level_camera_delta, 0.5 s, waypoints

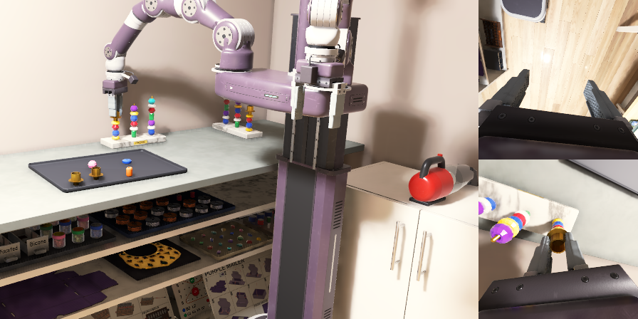R -440 406 2055, 0 100 0, -34 0 -94, 26. L 179 226 1200, 0 100 0, 69 0 -72, 94. Base. Camera 534, 1 26 96, 100 -5 0

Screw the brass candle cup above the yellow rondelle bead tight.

R500500501501606499474 L500500501500500500500 B500500500
